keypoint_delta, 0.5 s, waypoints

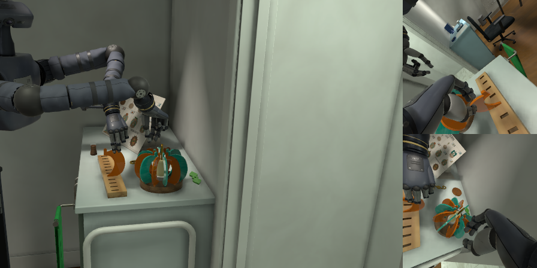R -156 411 1308, 0 100 0, 44 0 90, 12, tips 15 33 124, 24 61 126, 6 60 125, -10 41 66, -21 39 60. L -312 506 1448, 15 99 0, -34 5 94, 12, tips 15 -33 124, 24 -60 125, 6 -60 125, -10 -41 66, -22 -39 59. Base. Camera 1592, 1 28 96, 100 -5 0

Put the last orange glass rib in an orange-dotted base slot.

R500500500498500496502500504t500500500i500500500m500499500r500500499l500500500 L499509500502500496499501504t500498500i500502500m500502500r500500500l500500500 B500500500
